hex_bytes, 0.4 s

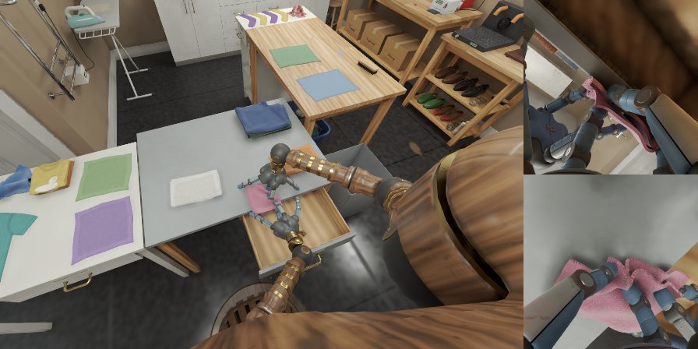R 34 944 544, -14 99 -1, 5 0 -100, 15, tips 0 -2 179, 146 0 158, -1 33 177, -146 0 158. L 67 962 458, -32 30 90, 11 95 -29, 2, tips 0 8 179, 116 0 177, -1 -14 181, -123 0 175. Base. Head -20 56. Camera 1765, 0 83 56, 100 0 0

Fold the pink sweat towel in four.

8037FC7F6800800800FFF80091C70277880086A7FC6496E0886800868800800800800800800FFF800800800800800800800800800800800800800800800800800
